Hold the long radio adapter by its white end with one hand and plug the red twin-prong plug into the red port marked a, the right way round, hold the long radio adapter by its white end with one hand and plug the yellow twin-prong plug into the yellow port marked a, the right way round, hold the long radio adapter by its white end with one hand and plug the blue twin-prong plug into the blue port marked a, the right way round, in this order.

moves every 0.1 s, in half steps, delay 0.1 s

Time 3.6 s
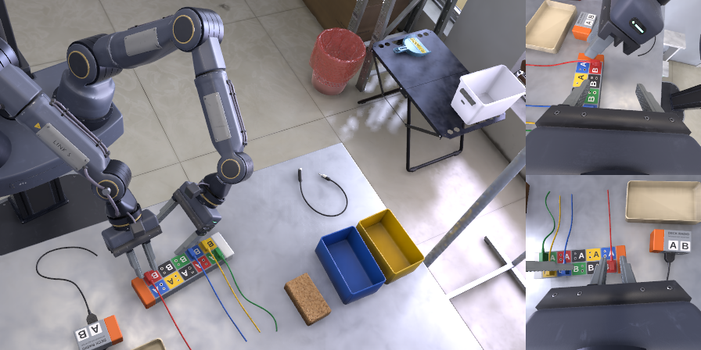C555 R481788374534582454420500440023e402695429 L488789396441568457441500581085e495709483

L498500500
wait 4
L496498501
R494498501 L494496501
hold
hold
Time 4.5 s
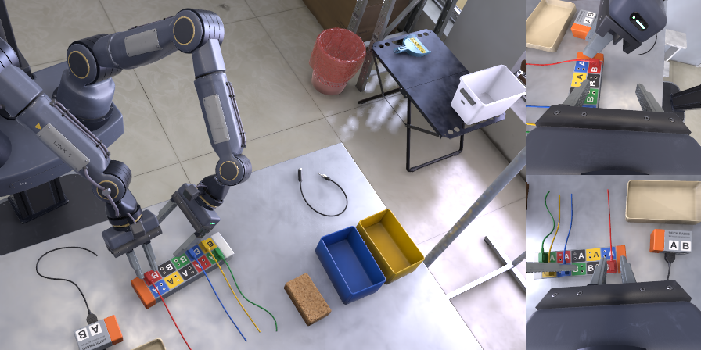C555 R480788374534582454420500440023e402695429 L488790396441568456441500581085e495708483

hold
R500512502 L500510502
R503528504500502500500 L503522505
R503538504 L503534505
R502536502 L501536504
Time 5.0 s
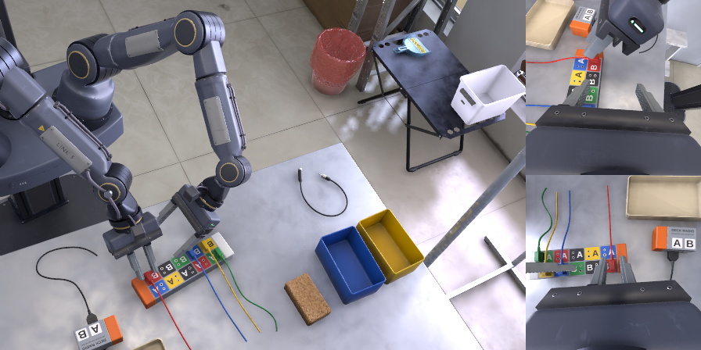C555 R481793374534582454419500441023e405697430 L488794397441568456441500581085e496710483

R498532502 L498534502
R496526501 L498528500
R496514501 L496522501
R498502498500500500477 L496520501
L498526502
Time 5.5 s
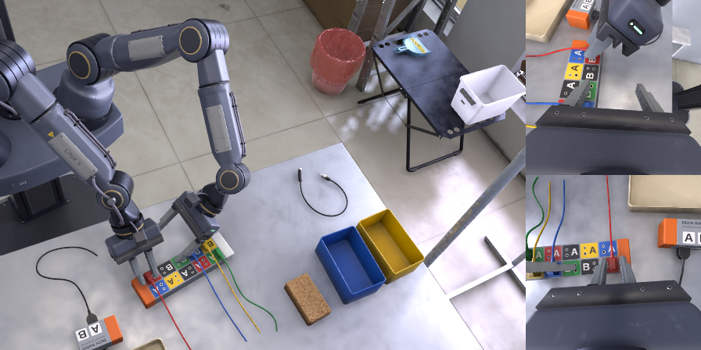C555 R481798374534582454419500441023e409700430 L488799396441567455441502581085e499714482

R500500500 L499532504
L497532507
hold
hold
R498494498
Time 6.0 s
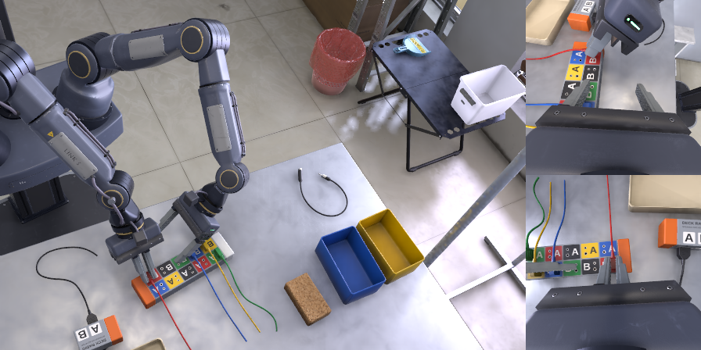C555 R481798375534582454419500441009e409700430 L489800396442566453441506581085e500715482

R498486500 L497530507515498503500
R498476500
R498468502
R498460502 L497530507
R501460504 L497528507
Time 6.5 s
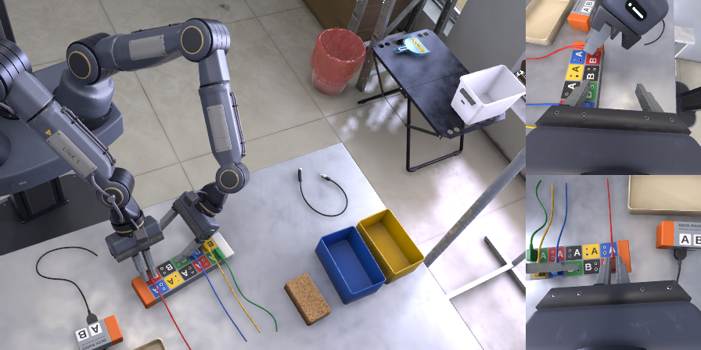C555 R481793375534582454419500441010e406698430 L489800396442566453441506581085e500715482

R516466507 L497516507
R533470513 L499498506
R547482519 L508470509
R554492523 L520444510
R555496527 L551448512
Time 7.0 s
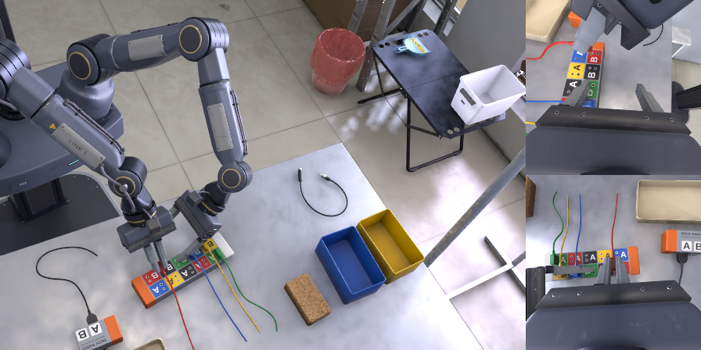C555 R491788378533582454419500441009e408699431 L491794397441568456440501580085e497711483

R554498525 L587478516e512520491
R556500523500500498500 L610498518
R556500523 L610502516
R554498525 L595514515
R552500524 L574528511
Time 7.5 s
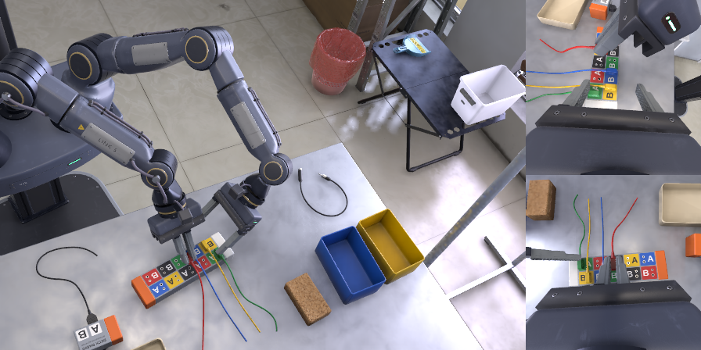C555 R506788385534582454419500441009e417708433 L517793401441568457441500580085e503721481

R541510518 L535544503
R529520512 L505554495
R514524507 L488548492
R502522502 L489536494
R496514499 L493518497
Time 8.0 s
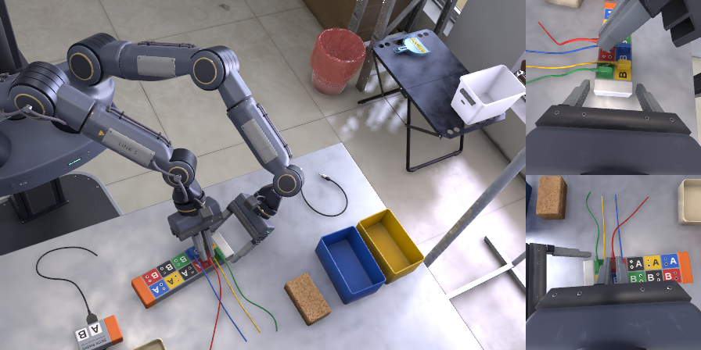C555 R513793387534582454419500441009e422715434 L521805400441568457441500580085e506730478

hold
hold
L496496501500500500460
L496498501500500500460
L496498501500500500460
hold
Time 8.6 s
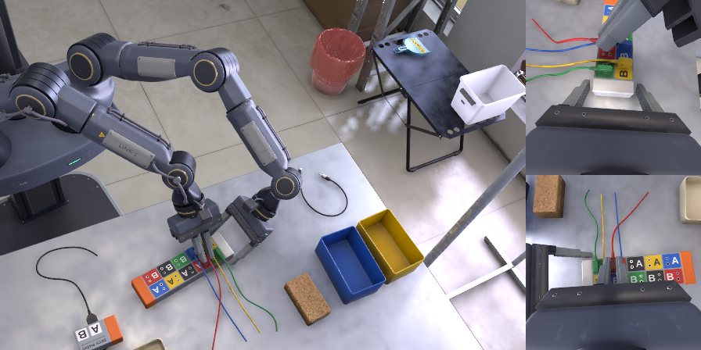C555 R513793387534582454419500441009e422716434 L520805400441568457441499580076e506731478

L498498500500500498460
L498498500500500498460
L498498500500500500490
L498498500500500500490
L498498500500500498490
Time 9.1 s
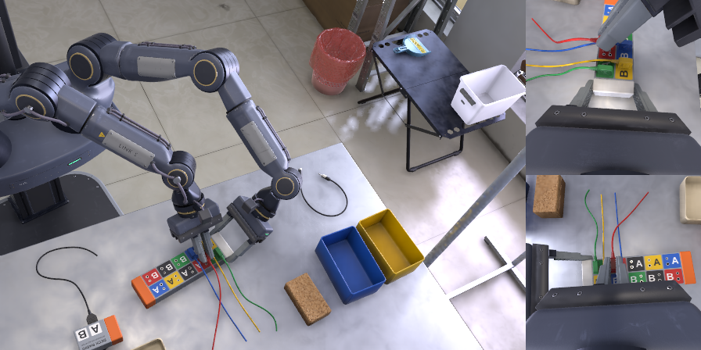C555 R513793387534582454419500441009e422716434 L520805400441568457441500580070e506731478

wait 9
R496500501
R496504501
R496508501
R496510501
R496512501
R496514501
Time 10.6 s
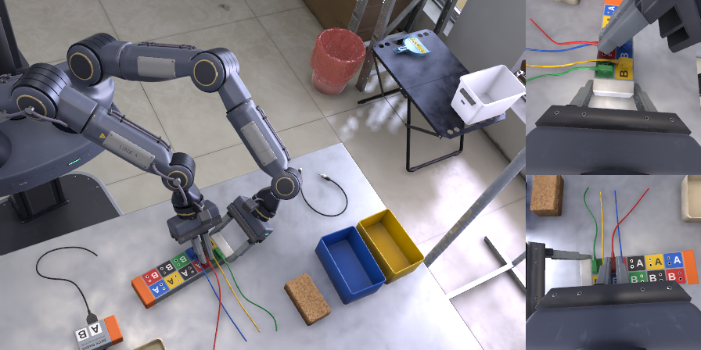C555 R513795388534582454419500441009e423716434 L520805400441568457441500580070e506731478

R498520500
R498524500
R498528500
R496532499
R496530499
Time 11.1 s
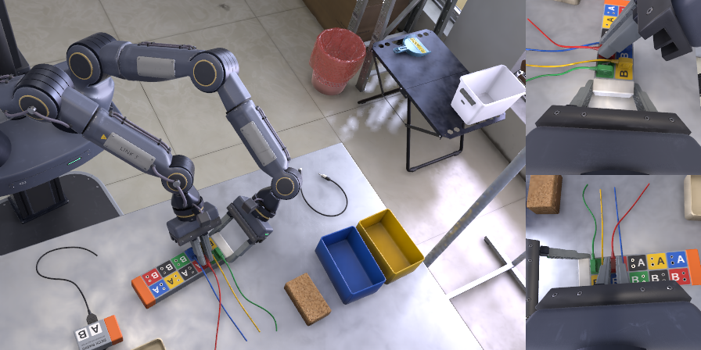C555 R513798388535581453419500441009e424718435 L520805400441568457441500580070e507731477

hold
R496518499
R496510499
R496504499
R496498501
R496496501
hold
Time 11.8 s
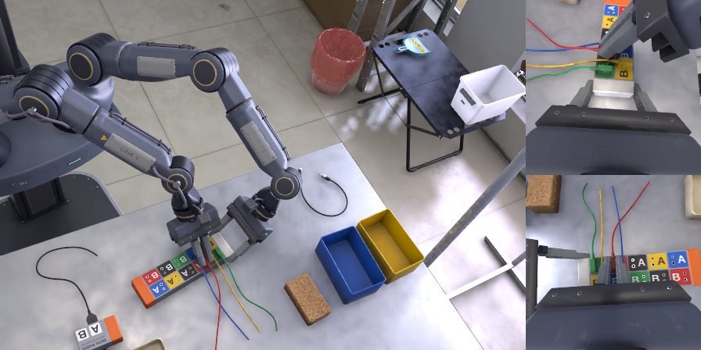C555 R513798388534582453419500441009e424718435 L520805400441568457441500580070e506731478

hold
hold
R496496501500500500510
R496496501500500500507
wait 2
R496498499
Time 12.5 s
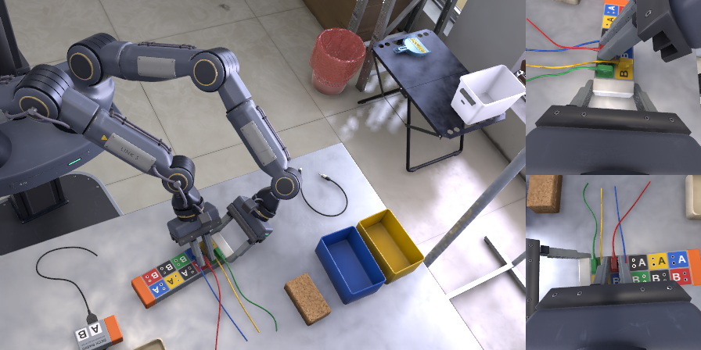C555 R513798388534582454419500441015e424717435 L520805400441568457441500580070e506730478

R496486499
R494472501500500500508
R495456513
R494454530 L496498503500500500500
R495480546
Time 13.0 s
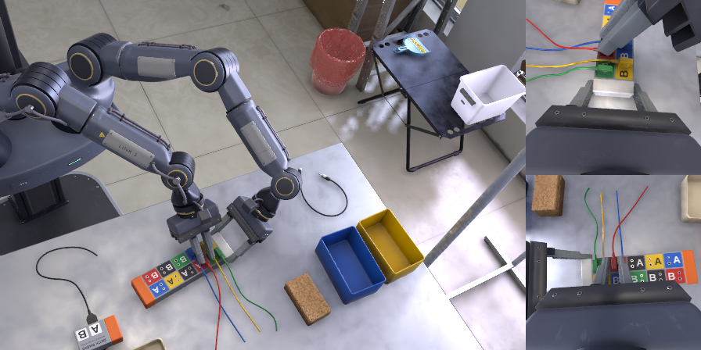C555 R512791390534582454419500441016e421714436 L520805400441568457441500580070e506730478

R496504550
R497528533
R497534513
R496534501 L498504500
R496524501 L496510499
